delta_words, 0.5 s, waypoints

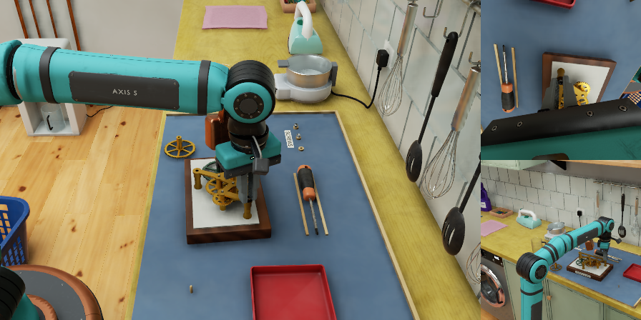R 18 589 665, 0 100 0, -90 0 -44, 9. Camera 694, 0 61 80, 100 -1 0

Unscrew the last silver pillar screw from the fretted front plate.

R right 0 ccw 49 open 15
